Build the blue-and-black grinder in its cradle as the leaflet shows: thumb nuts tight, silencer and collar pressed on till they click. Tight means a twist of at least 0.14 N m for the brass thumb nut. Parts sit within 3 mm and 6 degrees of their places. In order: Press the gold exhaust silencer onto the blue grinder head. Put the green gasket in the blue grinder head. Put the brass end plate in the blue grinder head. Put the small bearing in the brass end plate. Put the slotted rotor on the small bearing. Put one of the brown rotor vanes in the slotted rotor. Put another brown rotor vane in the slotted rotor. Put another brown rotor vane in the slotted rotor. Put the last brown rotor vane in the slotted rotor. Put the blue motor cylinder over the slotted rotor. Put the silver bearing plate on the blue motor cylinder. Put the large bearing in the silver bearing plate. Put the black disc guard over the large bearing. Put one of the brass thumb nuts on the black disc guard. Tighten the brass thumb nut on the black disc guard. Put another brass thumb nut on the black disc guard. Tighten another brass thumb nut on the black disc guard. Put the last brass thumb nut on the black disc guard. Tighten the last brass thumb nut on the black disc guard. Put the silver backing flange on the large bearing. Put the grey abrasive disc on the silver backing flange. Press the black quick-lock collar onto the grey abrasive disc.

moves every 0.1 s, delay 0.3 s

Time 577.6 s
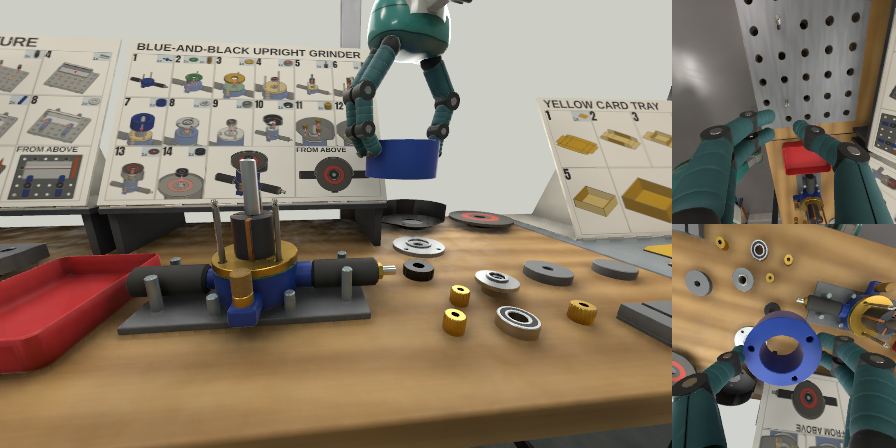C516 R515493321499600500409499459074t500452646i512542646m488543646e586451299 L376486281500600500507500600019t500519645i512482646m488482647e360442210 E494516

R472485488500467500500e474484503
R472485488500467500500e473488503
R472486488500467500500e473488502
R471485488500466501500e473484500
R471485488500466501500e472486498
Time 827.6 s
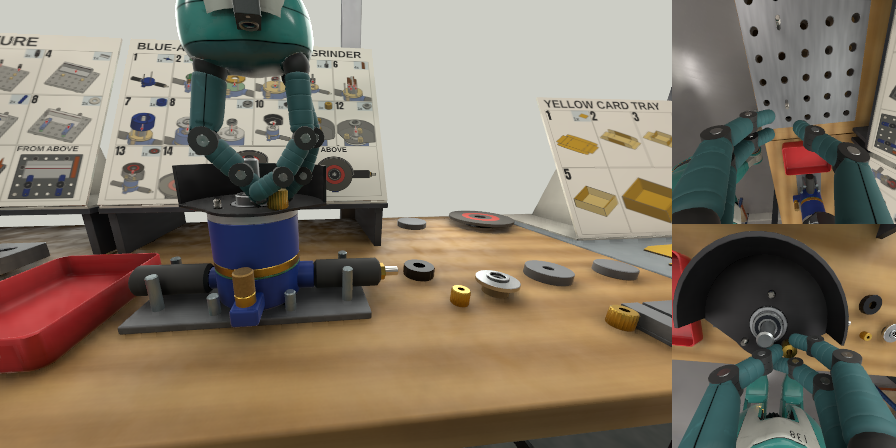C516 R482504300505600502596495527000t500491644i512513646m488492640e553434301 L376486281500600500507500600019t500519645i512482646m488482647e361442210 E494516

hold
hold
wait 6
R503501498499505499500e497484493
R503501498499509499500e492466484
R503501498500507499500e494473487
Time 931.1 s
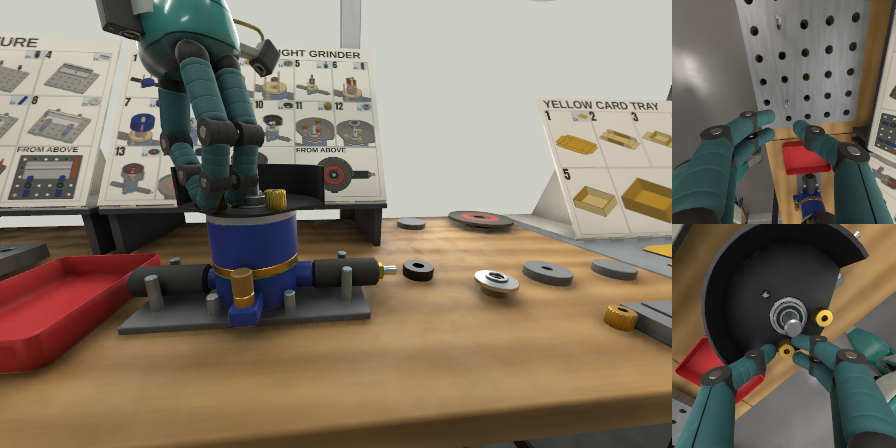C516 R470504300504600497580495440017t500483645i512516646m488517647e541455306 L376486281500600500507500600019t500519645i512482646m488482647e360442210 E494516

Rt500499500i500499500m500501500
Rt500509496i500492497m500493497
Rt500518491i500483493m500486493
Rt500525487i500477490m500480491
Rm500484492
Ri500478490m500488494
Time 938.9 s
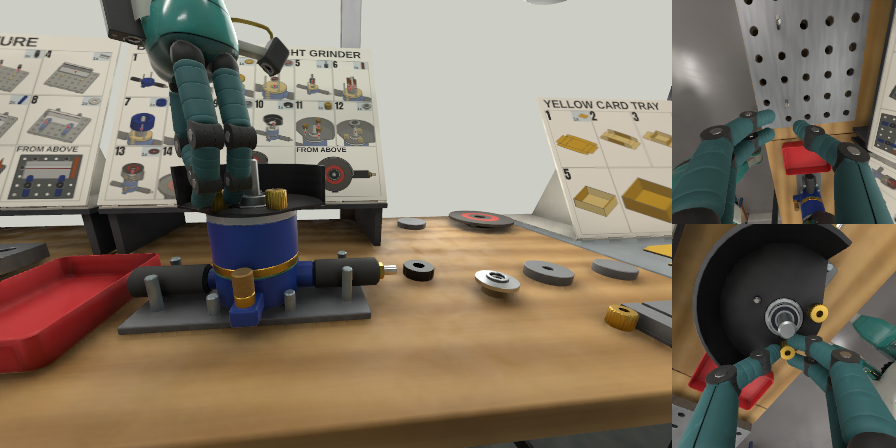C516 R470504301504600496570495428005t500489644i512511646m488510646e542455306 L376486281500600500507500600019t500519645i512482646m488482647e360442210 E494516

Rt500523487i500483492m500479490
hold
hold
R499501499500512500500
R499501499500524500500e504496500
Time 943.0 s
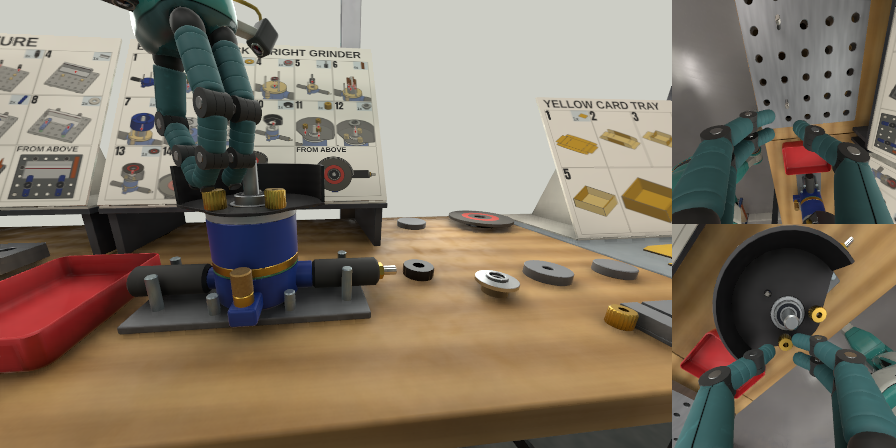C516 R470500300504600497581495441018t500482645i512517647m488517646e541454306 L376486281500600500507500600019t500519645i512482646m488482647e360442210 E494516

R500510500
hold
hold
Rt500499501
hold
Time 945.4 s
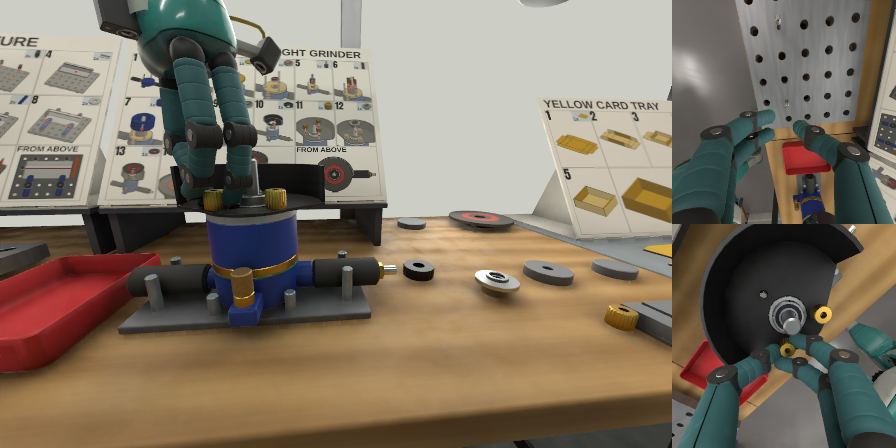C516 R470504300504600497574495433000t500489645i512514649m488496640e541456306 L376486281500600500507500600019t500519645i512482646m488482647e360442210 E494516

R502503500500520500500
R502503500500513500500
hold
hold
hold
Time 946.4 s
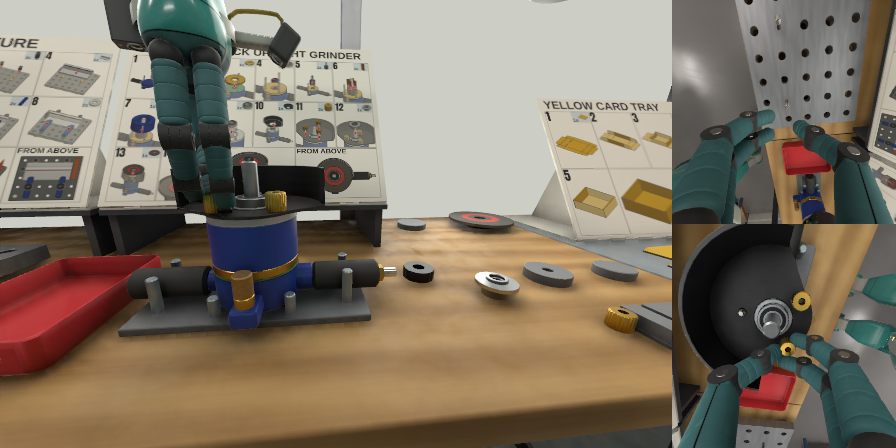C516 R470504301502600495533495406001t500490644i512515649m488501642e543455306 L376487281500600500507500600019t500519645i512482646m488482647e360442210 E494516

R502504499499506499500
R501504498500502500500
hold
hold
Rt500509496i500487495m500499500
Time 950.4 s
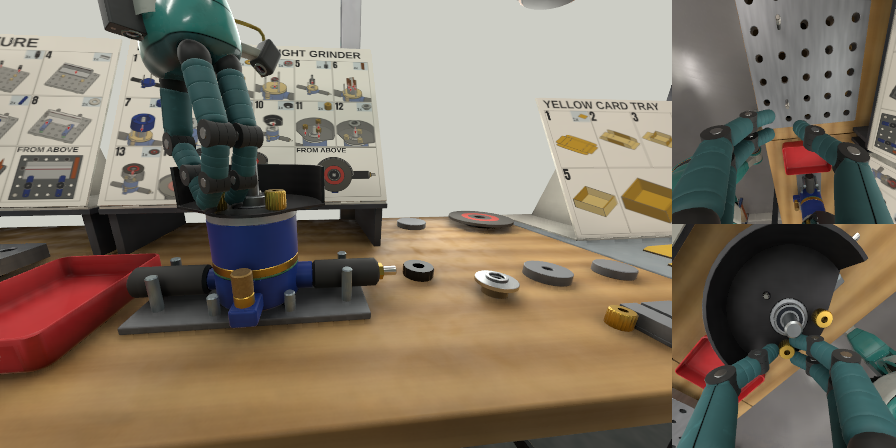C516 R470504300504600497580495441010t500486646i512514647m488513648e541456306 L376486281500600500507500600019t500519645i512482646m488482647e360442210 E494516

Rt500526485i500477489m500479489
Ri500479490m500480490
hold
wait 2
R500501499
hold
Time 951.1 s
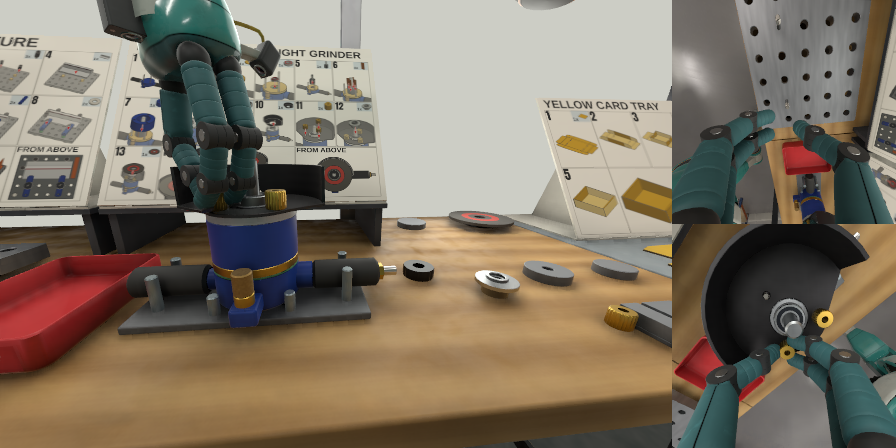C516 R470504300505600497580495441005t500489644i512512646m488510646e541456306 L376486281500600500507500600019t500519645i512482646m488482647e360442210 E494516

hold
R499501498
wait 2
R499501499500512501500
R499501499500525500500
R499501499499530500500
R499501500499528500500
R499501499500518501500
hold
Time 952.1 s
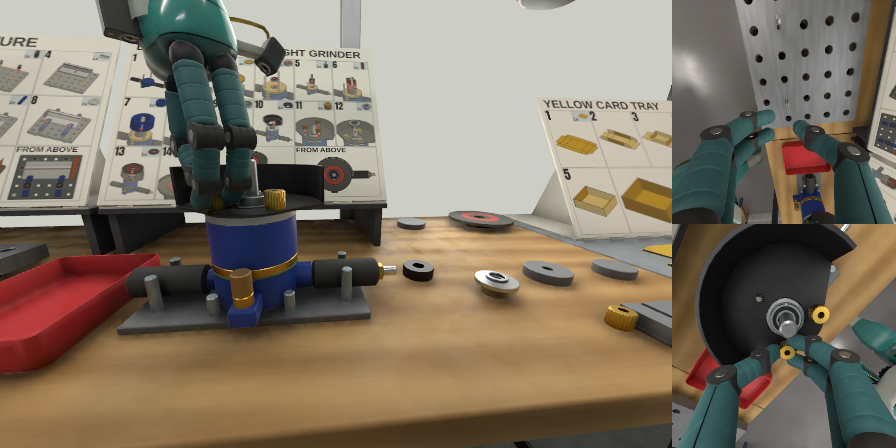C516 R470504300504600497568495427005t500489644i512511646m488510646e541456306 L376486281500600500507500600019t500519645i512482646m488482647e360442210 E494516

R498501498499502500500
R498501498499501500500
R498501498500503500500
R498501499500513500500e503497500
R499501499500524500500
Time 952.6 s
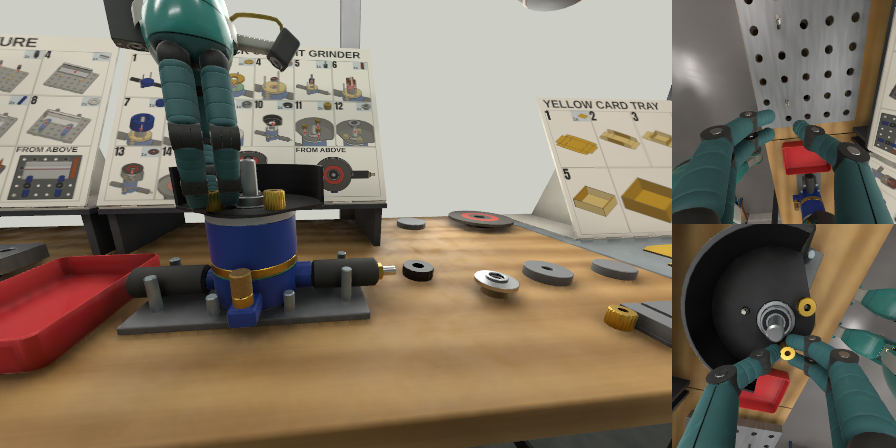C516 R470505301503600496547495412004t500489644i512510646m488511646e542457306 L376486281500600500507500600019t500519645i512482646m488482647e360442210 E494516

R499501500500530501500
R498501500500529501500i500484492m500478490
R497501499500518500500
R497501499499507500500t500523488i500487494m500475489
hold
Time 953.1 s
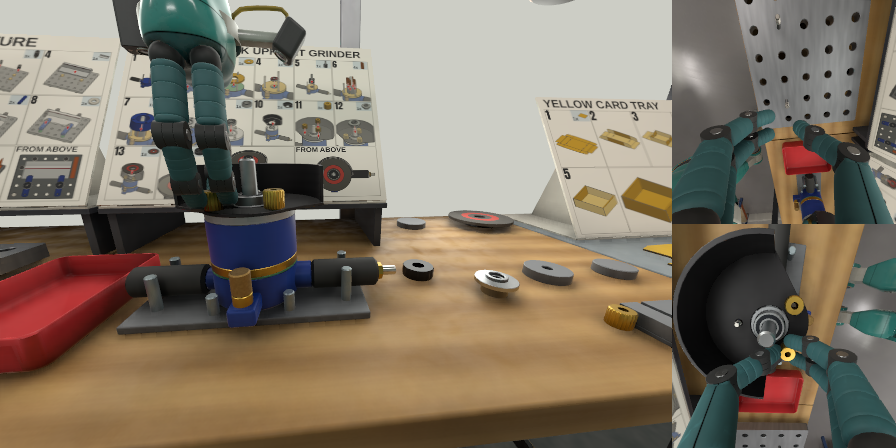C516 R471504301501600495519495402004t500490644i512508645m488513646e544455306 L376486281500600500507500600019t500519645i512482646m488482647e360442210 E494516

Rt500522488i500488494m500474487
Rt500517492i500491495m500480491
Rt500506498i500497499m500493498
Rt500499500i500501500m500501500
Rt500498500i500502500m500502500
Rt500496500i500504500m500503500
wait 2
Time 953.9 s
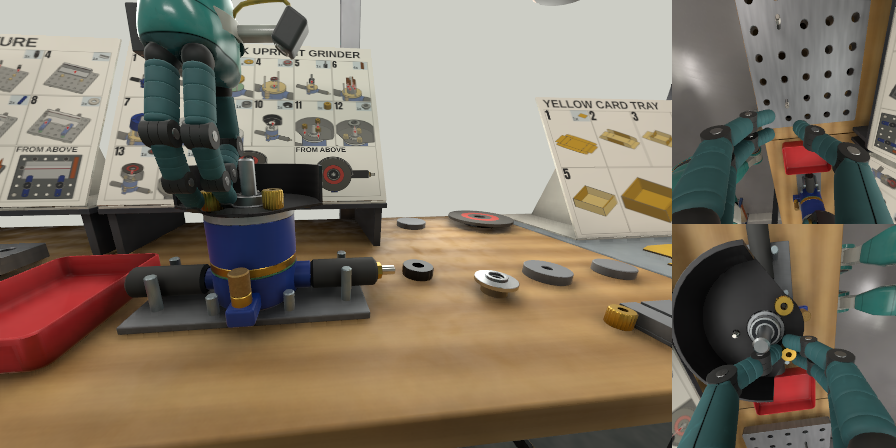C516 R471504301500600495504495400004t500490644i512507645m488516648e544455306 L376486281500600500507500600019t500519645i512482646m488482647e360442210 E494516

Rt500496501i500504500
hold
Rt500495502i500505501
R497500499i500504501
R497496500
R498491500t500497501
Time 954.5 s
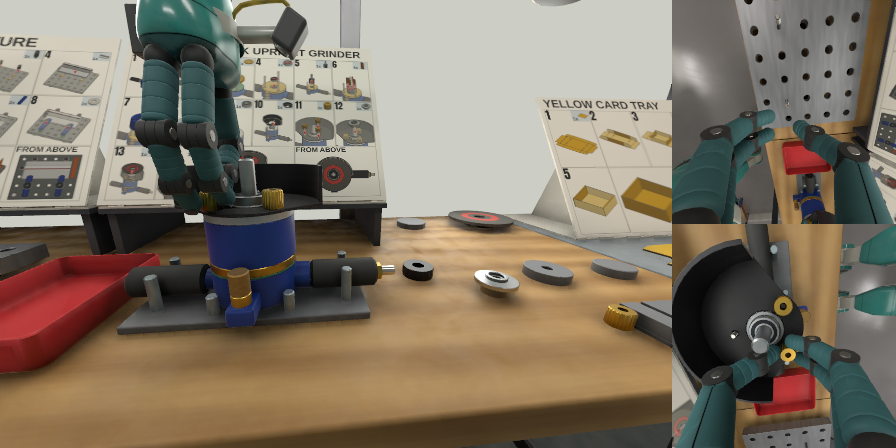C516 R471504301501600495503495400010t500487643i512510645m488518648e544456306 L376486281500600500507500600019t500519645i512482646m488482647e360442210 E494516

R500489500t500502500
R502491501501498500500t500503499i500497499
R501495500500484500500t500502500i500501500e499495499
R499498499500468500500t500499500m500499499e496498499
R498500499500461500500t500497501i500503501
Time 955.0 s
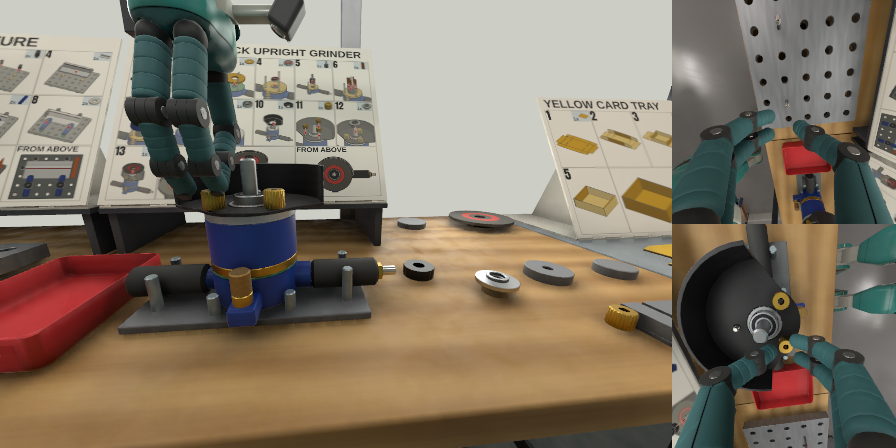C516 R470501301500600495504495400015t500484644i512514646m488518648e544454306 L376486281500600500507500600019t500519645i512482646m488482647e360442210 E494516

R499501499500460500500t500497501i500503501
R499501498500461500500
R499500498500463500500t500498501
R500500499500477500500
R500500500500492500500
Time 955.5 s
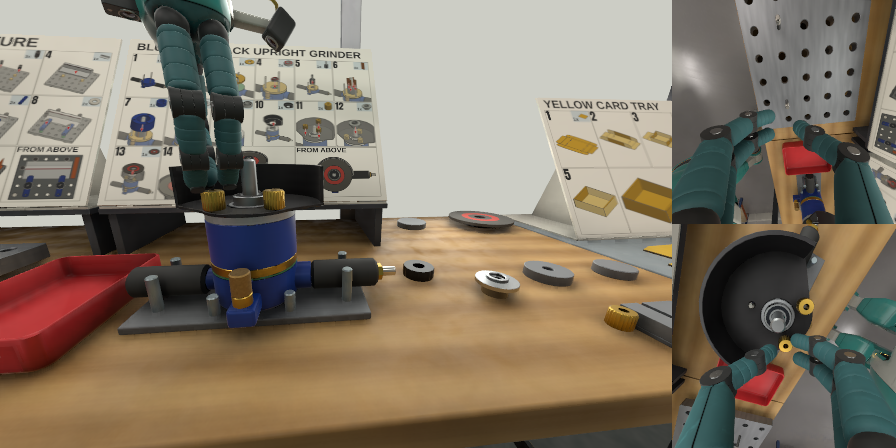C516 R470500300503600496561495421016t500483645i512516646m488517647e542454306 L376486281500600500507500600019t500519645i512482646m488482647e360442210 E494516

hold
hold
hold
R499504499e501499500
R499509499e500500500
R499510500e502506501
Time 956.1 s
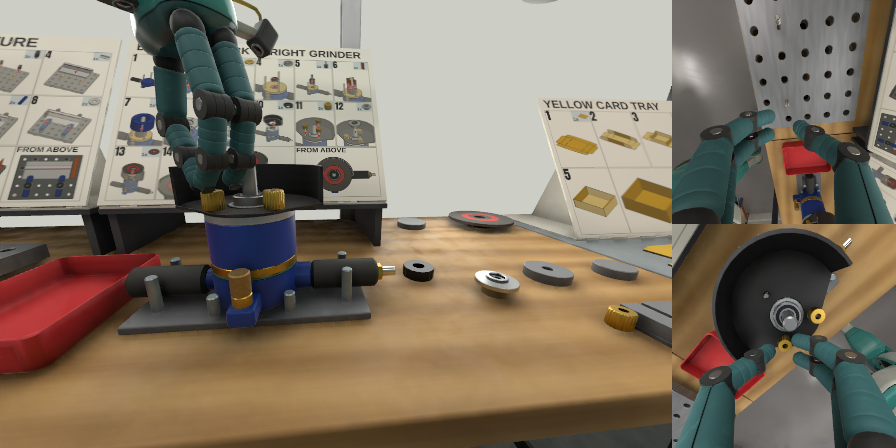C516 R470500300505600497580495441018t500482645i512517646m488517647e541455306 L376486281500600500507500600019t500519645i512482646m488482647e360442210 E494516

R500510500e501506501
R500506500
hold
hold
Rt500503500i500496500m500496500
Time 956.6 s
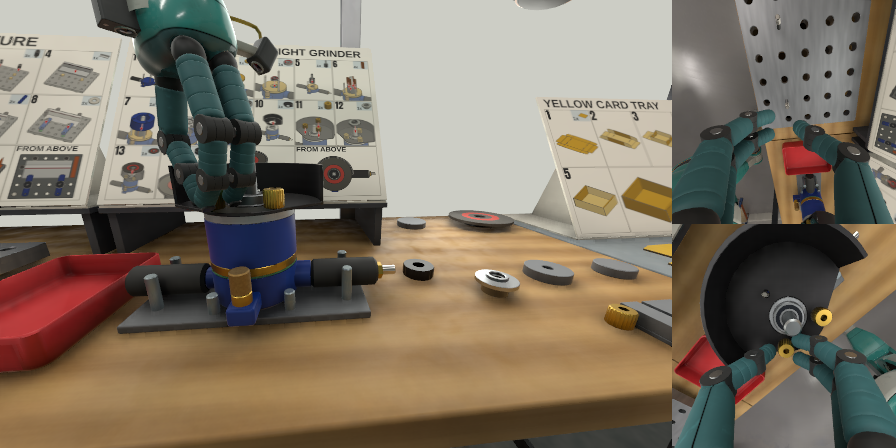C516 R470504300504600497580495440017t500483645i512517646m488517647e541456306 L376486281500600500507500600019t500519645i512482646m488482647e360442210 E494516

Rt500504500i500495500m500495500
Rm500495500
Rt500504501i500500499m500495500
R500502500t500499501m500495500
Rt500499500i500500499m500495500
Rt500505498i500495499m500497499
Rt500515493i500487496m500490495
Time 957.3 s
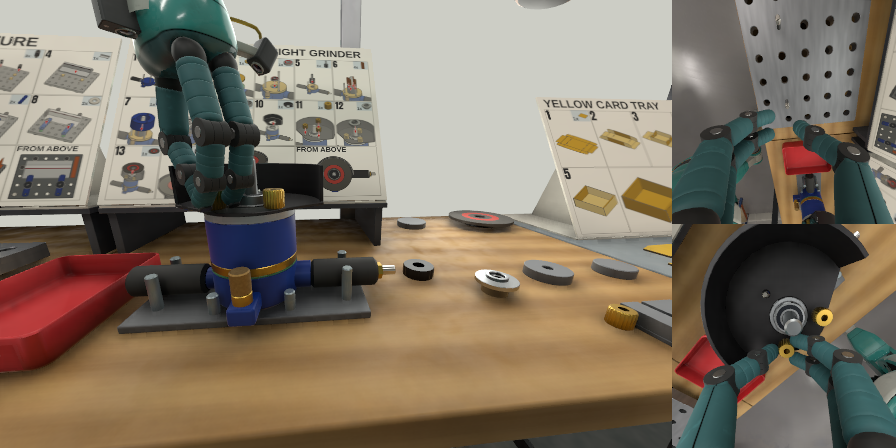C516 R470504300504600497580495440011t500486645i512515647m488512647e541456306 L376486281500600500507500600019t500519645i512482646m488482647e360442210 E494516

Rt500524488i500481492m500483491
Rt500526486i500479491m500481490
Ri500479490m500485492
R501501500500501500500i500477490m500491496
R503501500500511500500m500495498
R504501500500522500500t500522488m500496498
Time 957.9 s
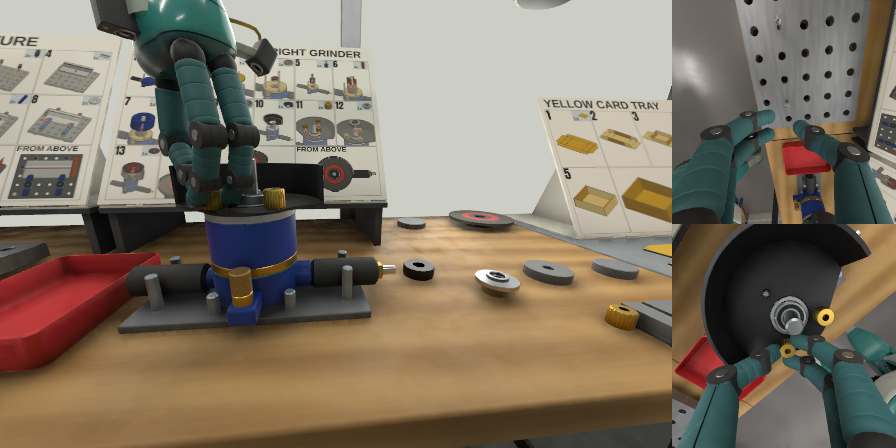C516 R470504300504600497580495440002t500490644i512514646m488503643e541456306 L376486281500600500507500600019t500519645i512482646m488482647e360442210 E494516

R504501500499527500500
R504501499499526500500
R503502499500517499500
R503502499
hold
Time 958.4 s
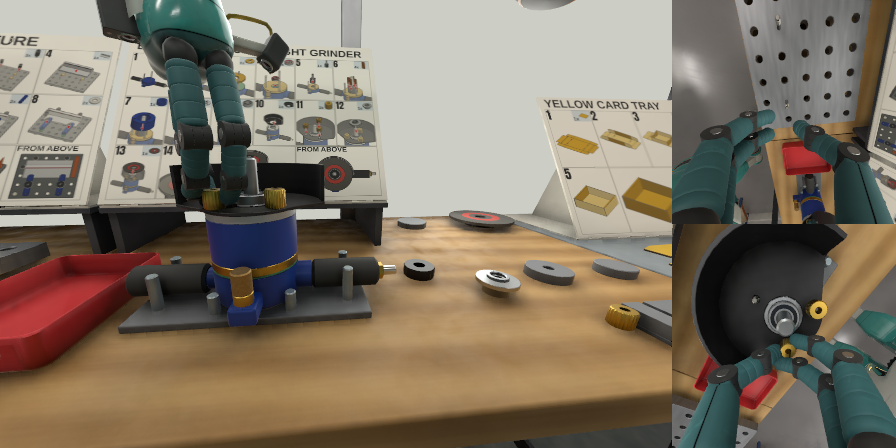C516 R470504300503600496562495422000t500490644i512514646m488496640e542456306 L376486281500600500507500600019t500519645i512482646m488482647e361442210 E494516

R503502499499501500500
R503502499499503500500
R503502499499513500500
R504502499500525499500
R504502499500530499500e505496500
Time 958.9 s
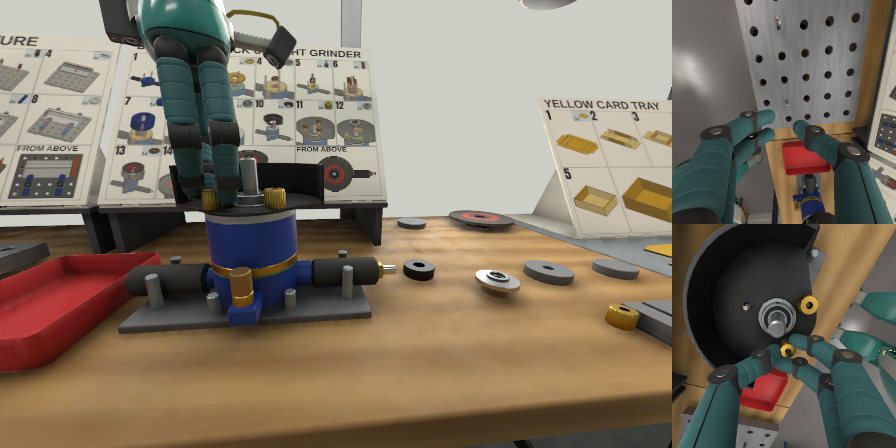C516 R470504301502600496550495414000t500490644i512514646m488496639e542456306 L376486281500600500507500600019t500519645i512482646m488482647e361442210 E494516

R504502499499529499500e505495500
R503502498499519500500
hold
hold
hold
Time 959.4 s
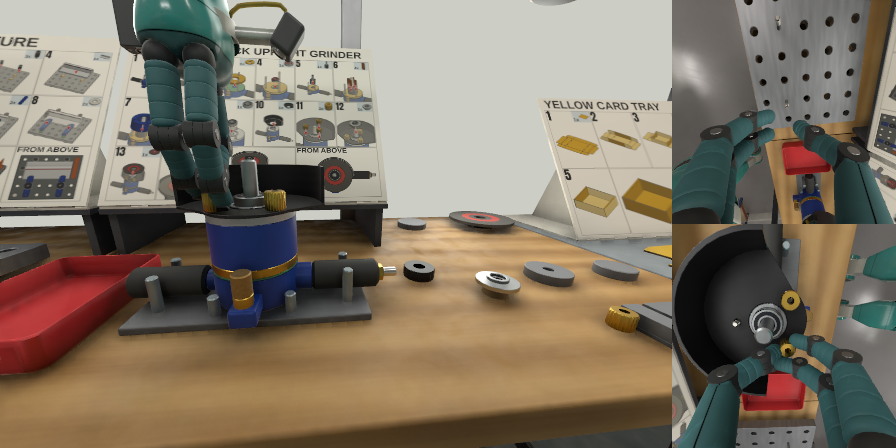C516 R470504301500600495513495401000t500490644i512514647m488495639e544455306 L376486281500600500507500600019t500519645i512482646m488482647e361442210 E494516

R502503498t500512494i500489495m500498499
R502503499t500501500i500499500m500501500
Rt500498500i500501500m500502500
R501502499t500497500i500503500m500503501
R502497500t500497500i500503500m500505501
R501492500t500497500i500503500m500506502
R501489500m500506502
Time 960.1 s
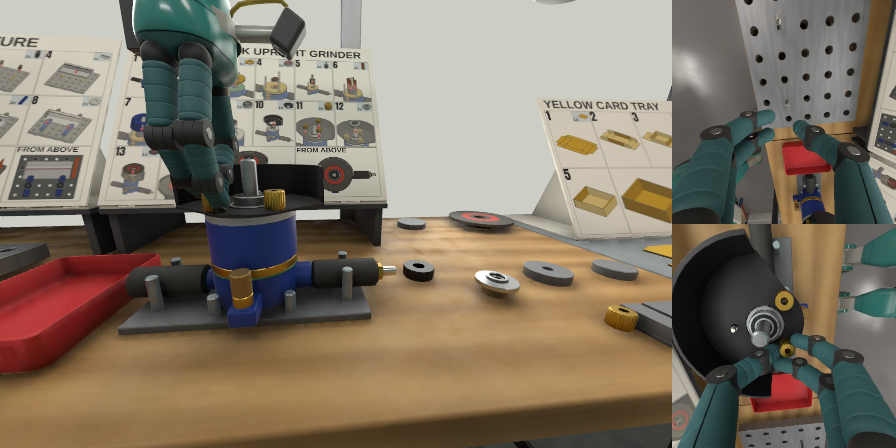C516 R470504301500600495507495400001t500488645i512516647m488495638e544455306 L376486281500600500507500600019t500519645i512482646m488482647e360442210 E494516

R500491499500498500500i500499500m500507502
R499495500500484500500t500498500m500511504
R498498500500469500500m500512505
R498500499500463500500t500498501m500511505
R499501498500462500500m500508504
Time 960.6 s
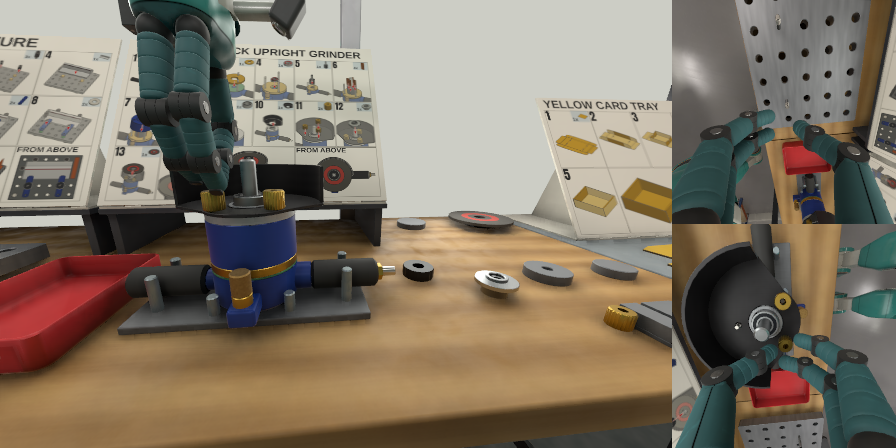C516 R470501301500600495508495400008t500485645i512519647m488501640e544453306 L376486281500600500507500600019t500519645i512482646m488482647e360442210 E494516

R499500498500462500500m500505502e495499499
R500500499500464500500
R500500499500478500500
Rm500501500
hold
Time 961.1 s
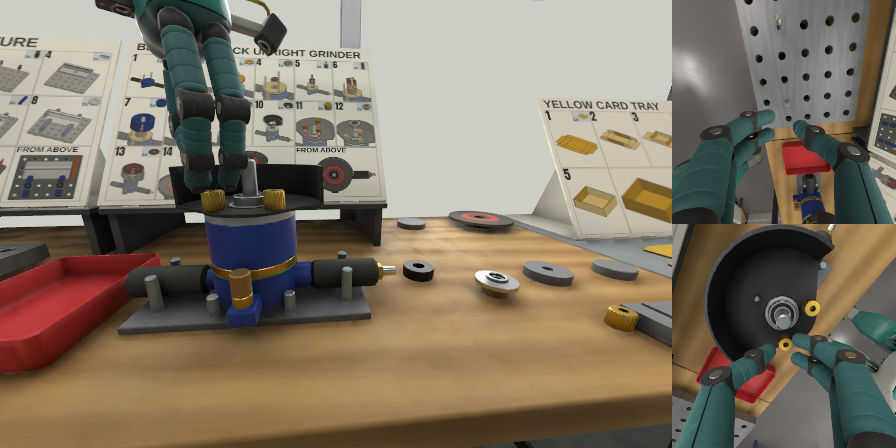C516 R470500300504600496572494431017t500482646i512517647m488516647e541455306 L376486281500600500507500600019t500519645i512482646m488482647e360442210 E494516

hold
R499504499500501500500
R499507497500503500500
R500509498
R500509499
R500507500
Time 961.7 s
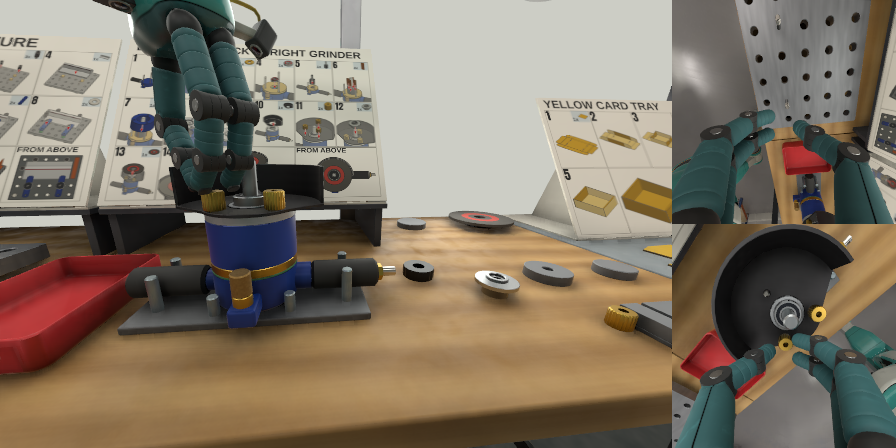C516 R470501300505600497580494440018t500482646i512517647m488517647e540455306 L376486281500600500507500600019t500519645i512482646m488482647e360442210 E494516

hold
Rt500499500
R500501500500500500500
Rt500498500
hold
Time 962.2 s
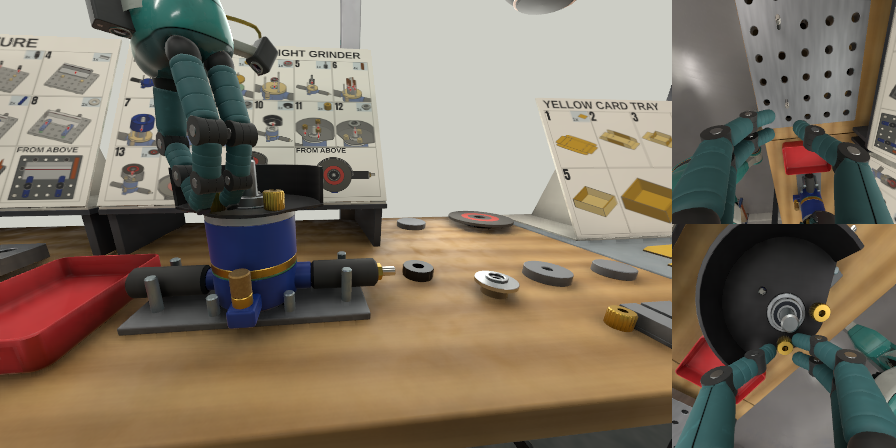C516 R469504299504600497578495438017t500483645i512517647m488517647e540457306 L376486281500600500507500600019t500519645i512482646m488482647e360442210 E494516

Rt500499500i500491500
Rt500503501i500482493
Rt500520494i500482493
Rt500519494i500482492
R499501501i500482492
hold
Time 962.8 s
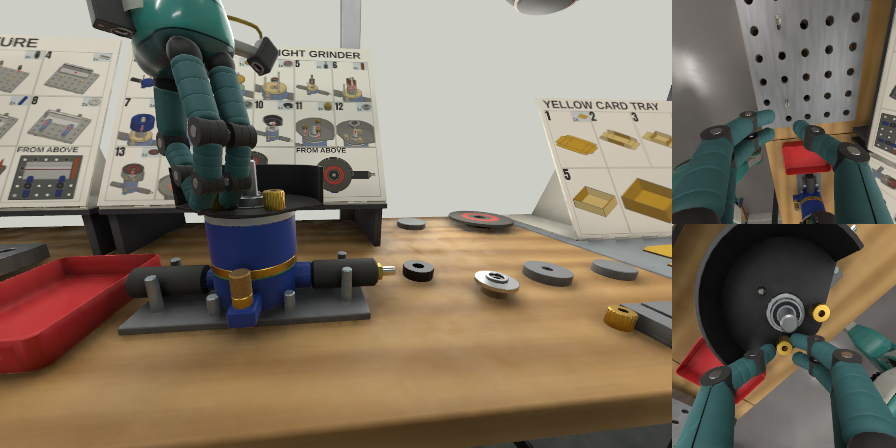C516 R470504299504600497578495438015t500483645i512514647m488517647e541457306 L376486281500600500507500600019t500519645i512482646m488482647e360442210 E494516

hold
hold
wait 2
R500501500500511500500
R500501501500521500500
R500501501500525500500
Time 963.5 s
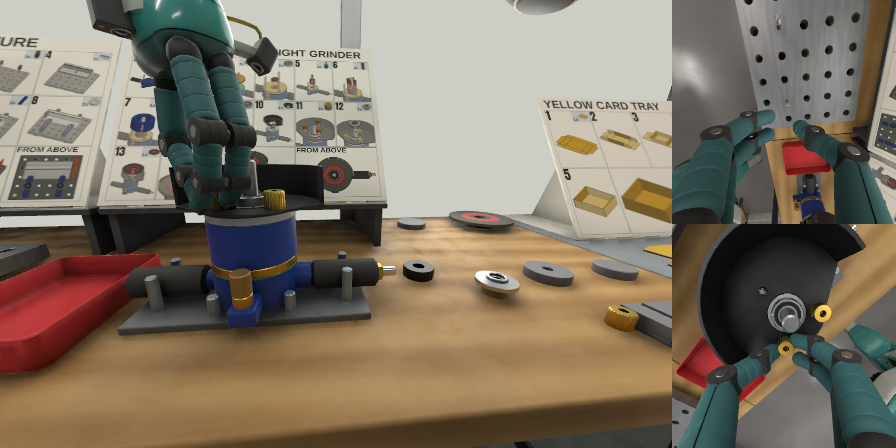C516 R469504299504600497578495438011t500488645i512514647m488517647e541457306 L376486281500600500507500600019t500519645i512482646m488482647e360442210 E494516

R501501501500524500500
R501501501500515500500
hold
hold
R500501500500513500500e501496500
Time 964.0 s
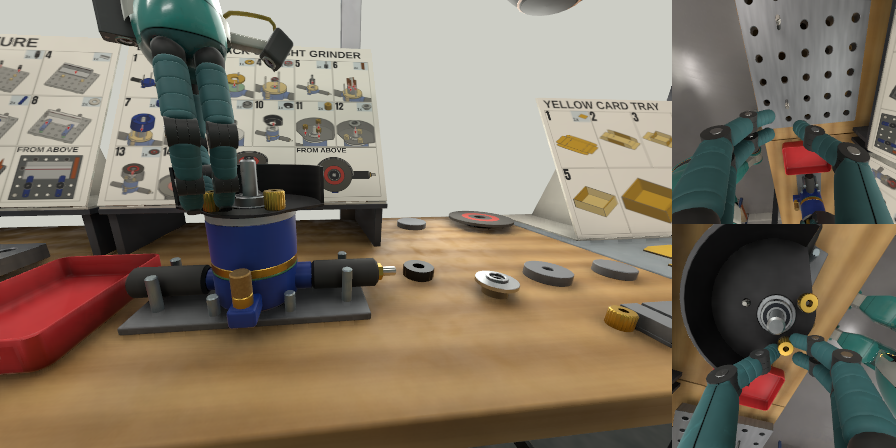C516 R469504300502600496551495414010t500488645i512514647m488517647e541457306 L376486281500600500507500600019t500519645i512482646m488482647e360442210 E494516

R500501500500526500500
R501501500499530500500
R500501500499528500500
R499501499500518500500
hold
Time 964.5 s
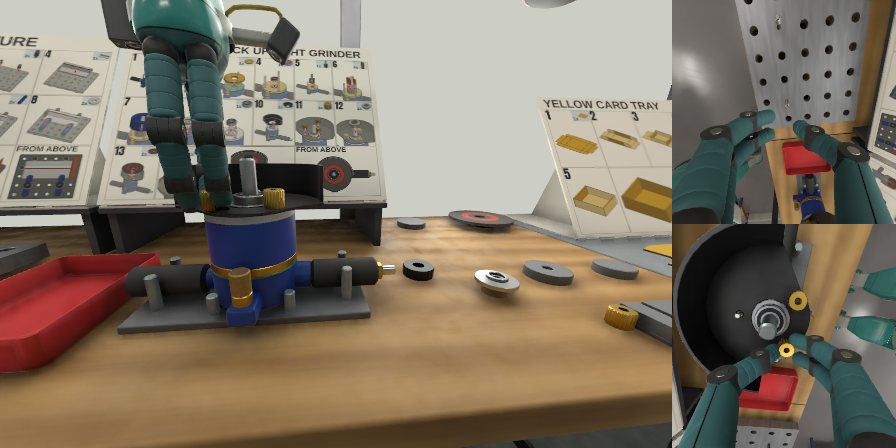C516 R470504300501600496528496404010t500488645i512513647m488517647e542456306 L376486281500600500507500600019t500519645i512482646m488482647e360442210 E494516

hold
R497500498499500500500
hold
hold
Rt500510496i500487494
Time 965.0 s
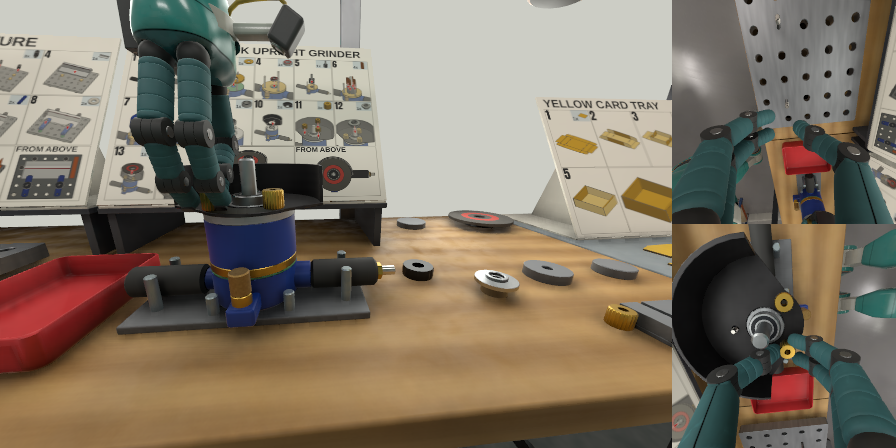C516 R470504301501600495506495400009t500489645i512512647m488517647e543456306 L376486281500600500507500600019t500519645i512482646m488482647e360442210 E494516

Rt500503499i500495498
Rt500499500i500501500m500501500
Rt500498500i500502500m500503500
R498496498t500497500i500503500
R499491499m500501500
R500489501m500498500
R502492502500498500500m500498500
R501496501500485500500t500498500i500501500
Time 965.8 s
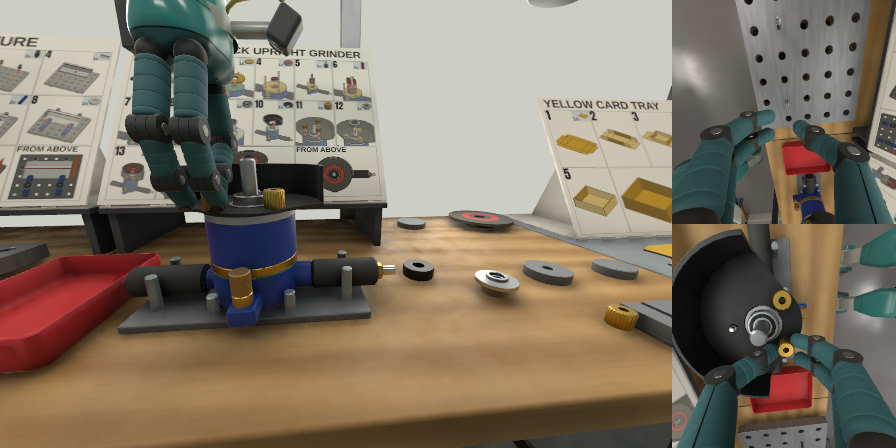C516 R470504300501600495506495400015t500485645i512516647m488519647e543456306 L376486281500600500507500600019t500519645i512482646m488482647e360442210 E494516

R499499500500471500500e496498499
R499500499500464500500t500498500
R499500498500463501500
R499501498500463500500t500499500
R499500499500466500500
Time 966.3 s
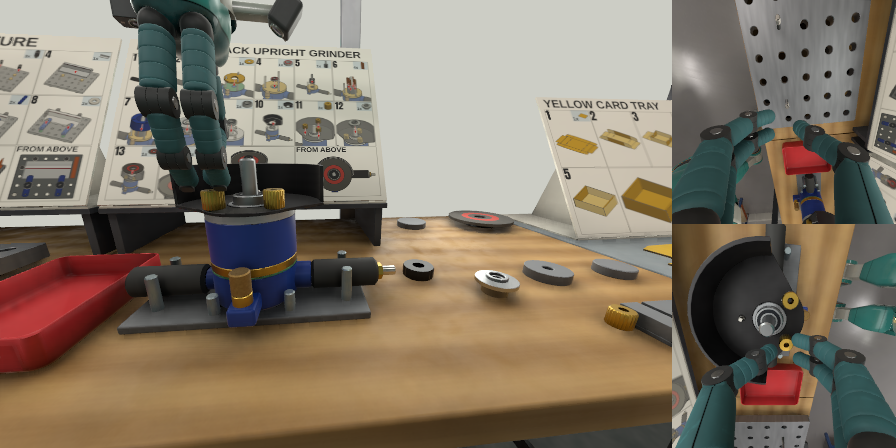C516 R470500301502600495528495404017t500483645i512517647m488517647e542454306 L376486281500600500507500600019t500519645i512482646m488482647e360442210 E494516

R499500499500479500500
R500500499500492500500
hold
hold
hold
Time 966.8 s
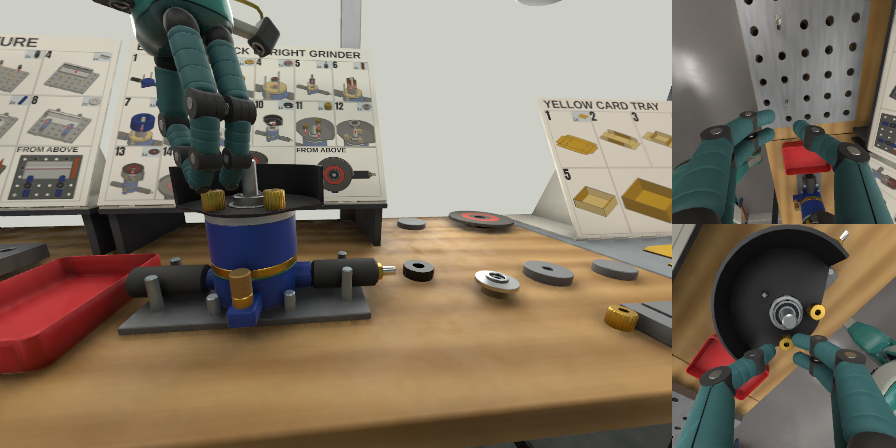C516 R470500300504600497577495437018t500482645i512517647m488517647e540456306 L376486281500600500507500600019t500519645i512482646m488482647e360442210 E494516

R501505500500499500500
R501509500500497500500
R501510500500497500500
R500509500
R499506500
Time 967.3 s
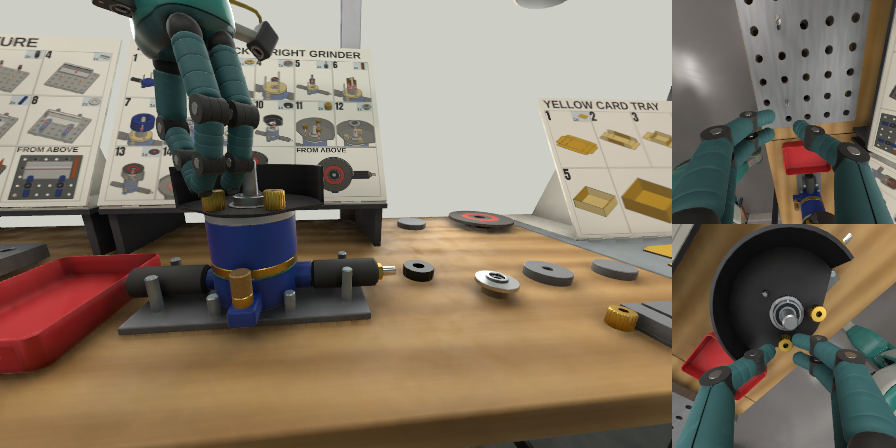C516 R470501300504600497579495439018t500482645i512517647m488517647e540456306 L376486281500600500507500600019t500519645i512482646m488482647e360442210 E494516

hold
R500502500
Rt500499501
Rt500498501i500491500m500491500
Rt500515497i500489499
Rt500519494
Ri500485495
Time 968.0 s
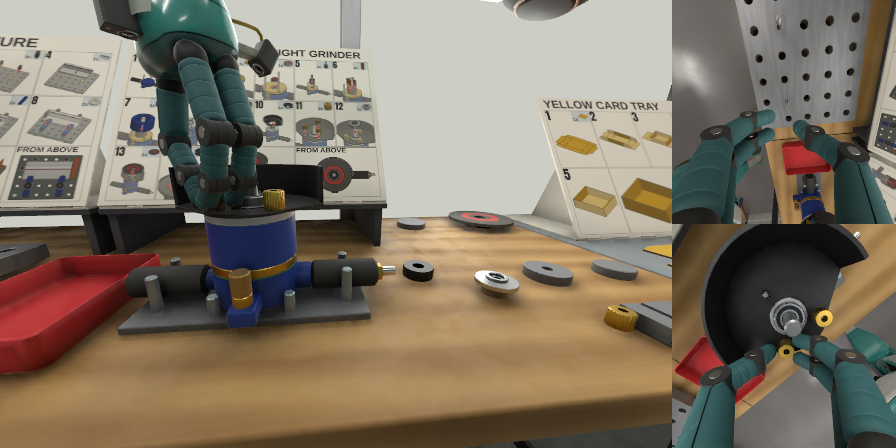C516 R470504300504600497580495441017t500483645i512517647m488517647e541458306 L376486281500600500507500600019t500519645i512482646m488482647e360442210 E494516

Ri500484495m500497500
Rm500495499
Rm500493498
Rm500491497
Ri500485495m500491496
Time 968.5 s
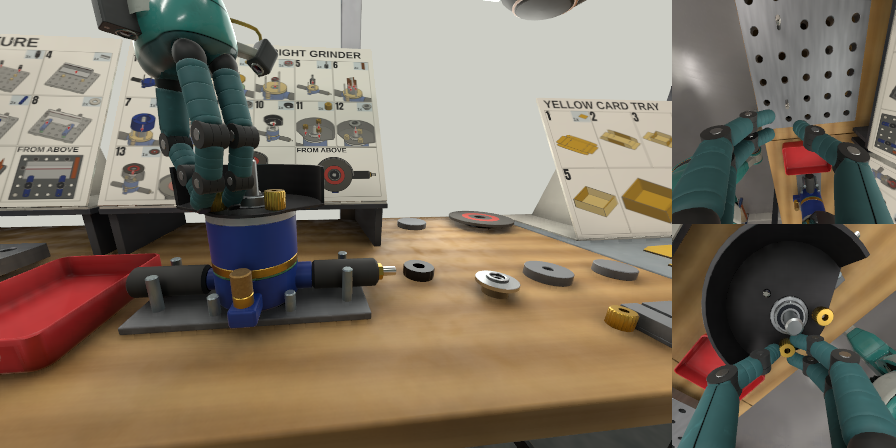C516 R470504300505600497580495441007t500488645i512514648m488510647e540458306 L376486281500600500507500600019t500519645i512482646m488482647e360442210 E494516

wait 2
R501502501500511500500e502496500
R501502501500523500500
R501502501500528501500
R501502501500526501500
R501502501500517500500m500501500
hold
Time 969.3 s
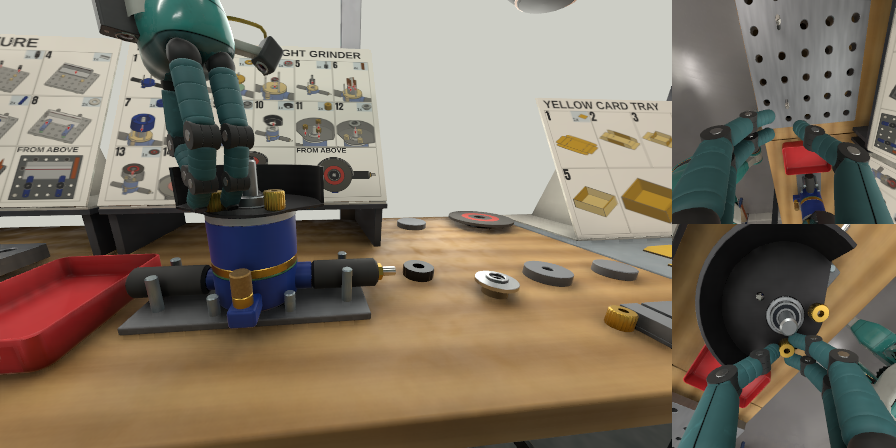C516 R470504300504600496570494429005t500488645i512513648m488507647e541457306 L376486281500600500507500600019t500519645i512482646m488482647e360442210 E494516

Rm500498499
Rm500495498
R500502500500503500500m500492497
R501502500500513500500m500490497
R501502500500524500500
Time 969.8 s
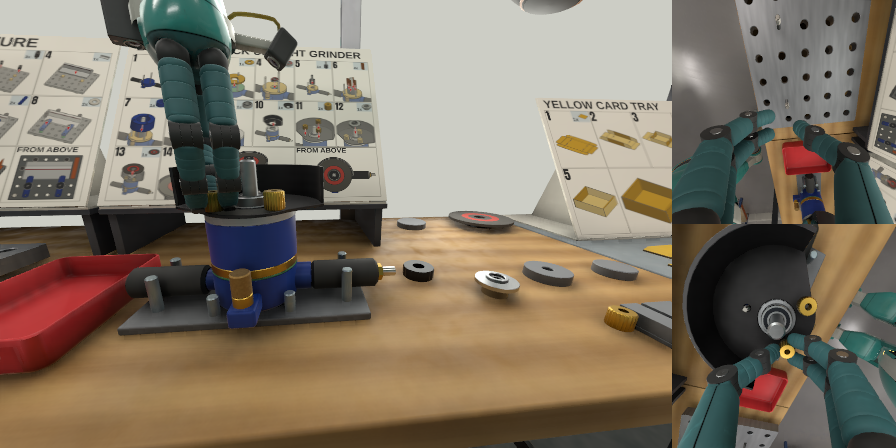C516 R470504301503600496550495414006t500488645i512512648m488511647e542457306 L376486281500600500507500600019t500519645i512482646m488482647e360442210 E494516

R501502500500530500500
R501502500500529500500
R500502500499518500500m500494498
Ri500491497m500490496e501497500
R499502500500502500500m500487494
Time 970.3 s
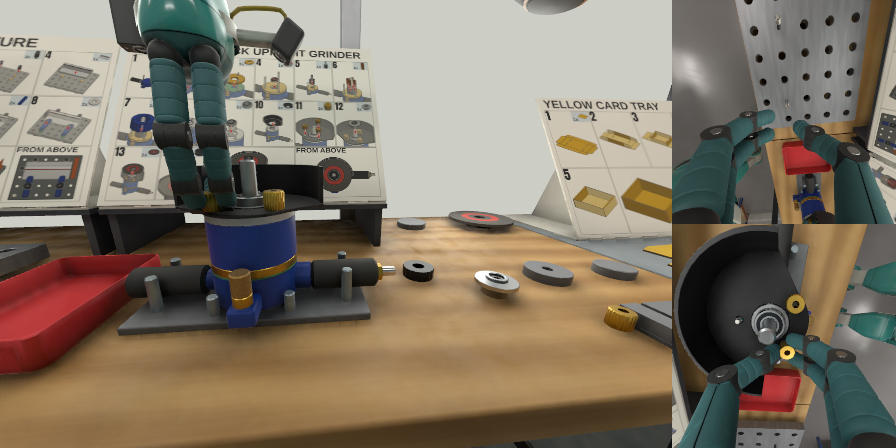C516 R470504301501600495522495403006t500488645i512510648m488511648e543457306 L376486281500600500507500600019t500519645i512482646m488482647e360442210 E494516

Rm500484493
Rm500482492
Rt500510496i500494498m500486495
Rt500504498i500498499m500495498
Rt500499500i500501500m500501500
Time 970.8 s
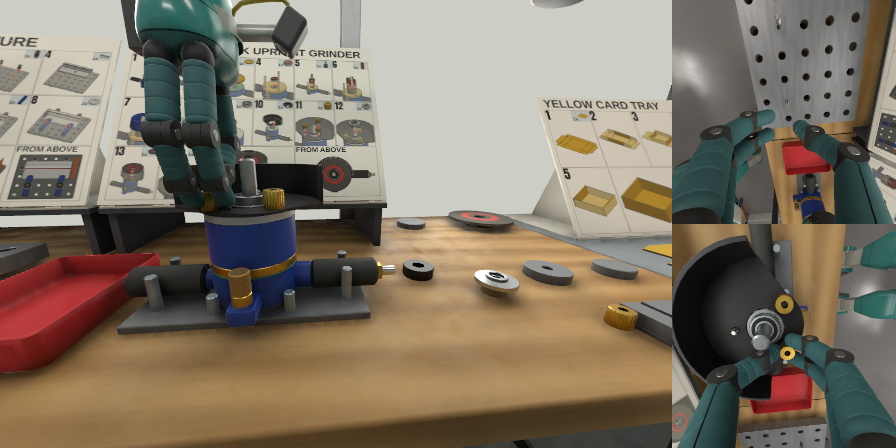C516 R471504301500600495507495400005t500488645i512509648m488512648e544456306 L376486281500600500507500600019t500519645i512482646m488482647e360442210 E494516

Rt500498500i500502500m500502500
R499501500t500496500i500504500m500504500
R499497500t500495500i500505500m500504500
R499491500t500492500i500509499m500505499
R499489500m500502499
R500491500500498500500t500499501
R500496500500484500500i500500499
R499499500500470500500i500498500m500499500
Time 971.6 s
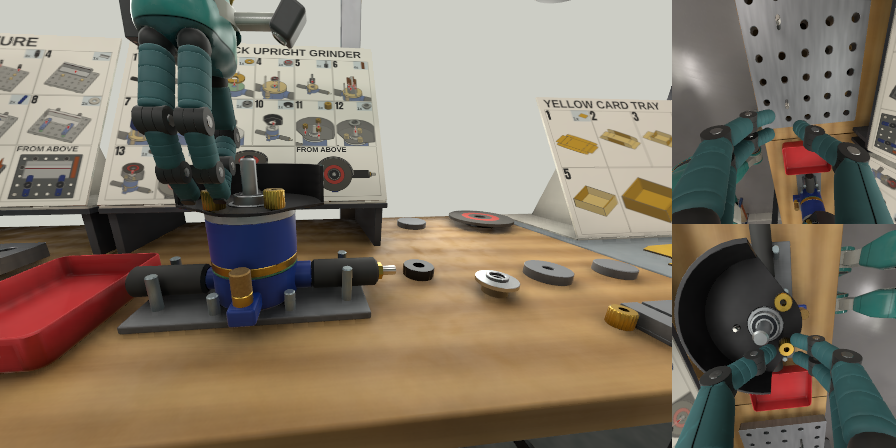C516 R470502301500600495507495400018t500482645i512516647m488518648e544455306 L376486281500600500507500600019t500519645i512482646m488482647e360442210 E494516

R498500499500463500500t500501500
R498500498500461500500
R499500498500462500500e495499499
R500500499500465500500e498494499
R500500499500478500500
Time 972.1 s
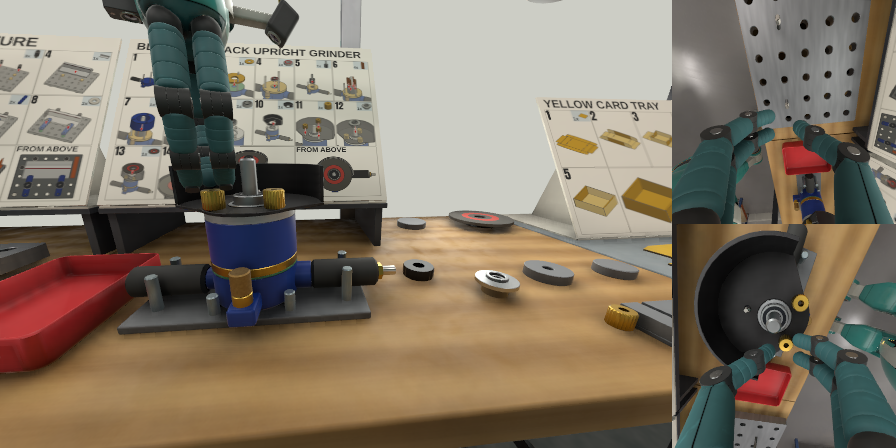C516 R470500300503600496550495413019t500482646i512518647m488517647e542455306 L376486281500600500507500600019t500519645i512482646m488482647e360442210 E494516

R500500499500492500500
R500500500
hold
hold
R500505500
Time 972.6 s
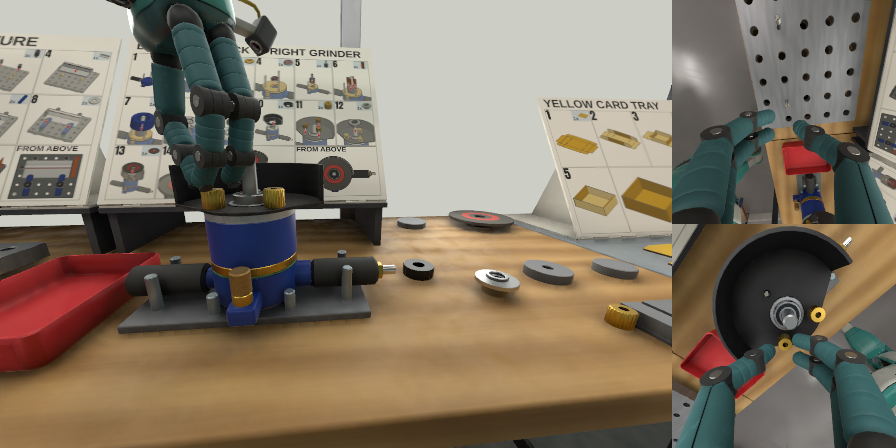C516 R470500300505600497580495441018t500482646i512517647m488517647e541454306 L376486281500600500507500600019t500519645i512482646m488482647e360442210 E494516

R500509500
R500510500
R500509500
R500506500
hold
hold
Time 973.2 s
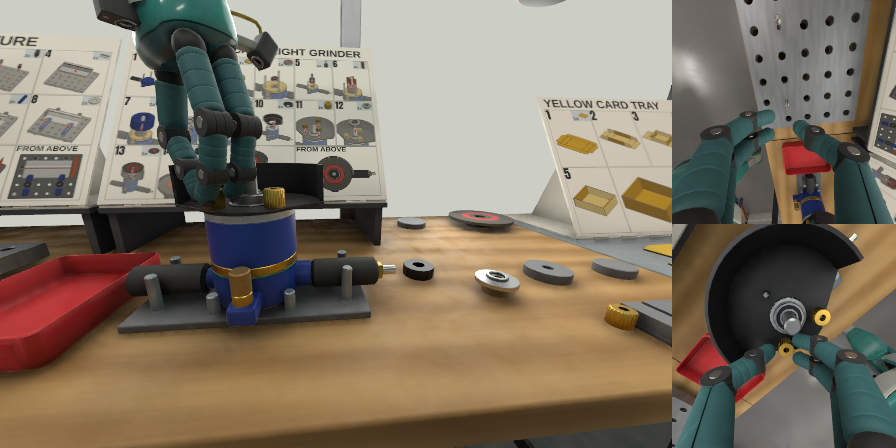C516 R470503300505600497580495441018t500482646i512517647m488517647e541456306 L376486281500600500507500600019t500519645i512482646m488482647e360442210 E494516

Rt500507500i500491500m500491500
Rt500521493
hold
Ri500489499m500495499
Ri500488498m500492497
Rm500489495
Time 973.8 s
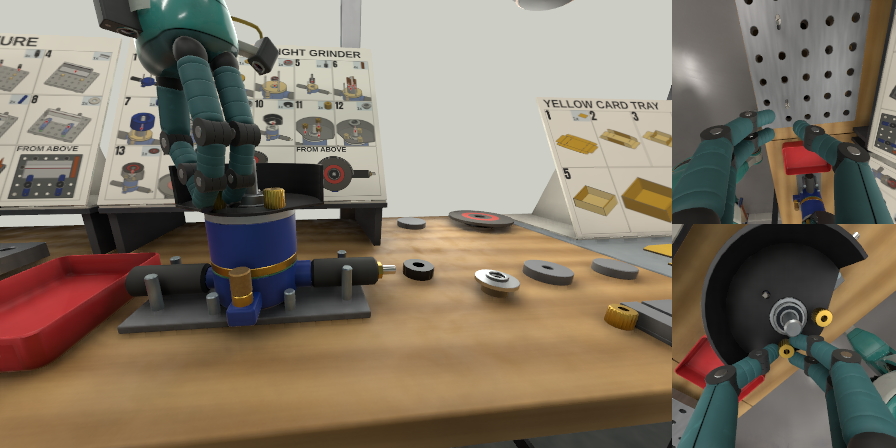C516 R470504300504600497580495440008t500488645i512514648m488512648e541457306 L376486281500600500507500600019t500519645i512482646m488482647e360442210 E494516

Rt500515493m500486494
Rm500485493
Rm500484492
Rm500483492
R500503500
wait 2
Rm500502501
Rm500503501
